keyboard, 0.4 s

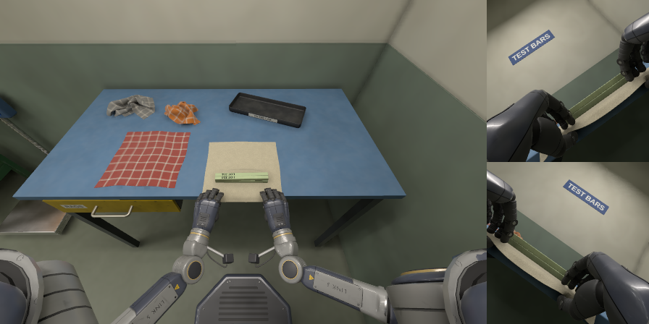R 75 605 304, -17 57 80, -12 -82 56, 18, tips 15 31 124, 21 64 125, 4 64 125, -12 62 122, -28 64 109. L -86 603 304, 18 57 80, -13 82 -56, 10, tips 15 -35 124, 21 -60 126, 4 -60 125, -13 -57 122, -28 -58 109. Base. Head 0 52. Camera 1464, 0 79 61, 100 0 0

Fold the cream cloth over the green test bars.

R> a1 r4 s4 x18 thumb 1 16 -5 index -1 -9 -3 middle 0 -7 -2 ring 0 -2 0 little 0 -2 0 L> r4 s4 x6 thumb 0 -6 -1 index 0 5 -1 middle 0 1 0 ring 0 2 0 little 0 2 0
